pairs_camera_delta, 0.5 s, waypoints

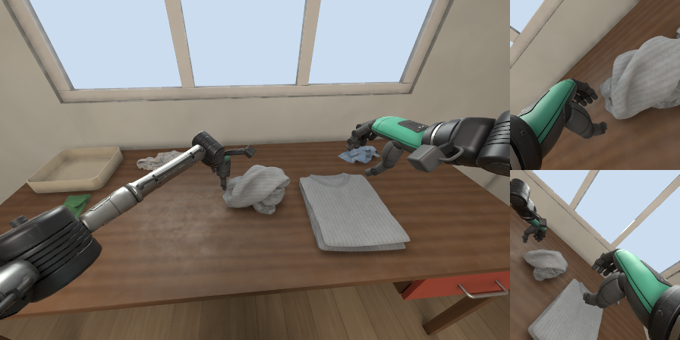R 231 -27 453, -14 47 87, -32 -86 41, 52, tips 15 13 124, 21 80 126, 4 80 125, -12 81 122, -28 83 109. L -102 33 716, -1 79 61, 1 61 -79, 52, tips 15 -14 124, 21 -81 125, 4 -80 125, -13 -81 122, -28 -83 109. Base. Head -5 35. Camera 1400, 0 -79 -61

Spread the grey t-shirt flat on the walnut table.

R: thumb thumb_x=+0 thumb_y=+0 thumb_z=+0 index index_x=+0 index_y=+0 index_z=+0 middle middle_x=+0 middle_y=+0 middle_z=+0 ring ring_x=+0 ring_y=+0 ring_z=+0 little little_x=-1 little_y=-1 little_z=+1 | L: position x=+4 y=+75 z=+72 rotation rx=+0.2 ry=-0.1 rz=+0.0 grip=-1 thumb thumb_x=+0 thumb_y=+0 thumb_z=+0 index index_x=+1 index_y=-1 index_z=+1 middle middle_x=+0 middle_y=+0 middle_z=+0 little little_x=+0 little_y=+0 little_z=+0 | base forward=+0 left=+0 turn_left=+0.0 | head pan=+0.1 tilt=+0.1
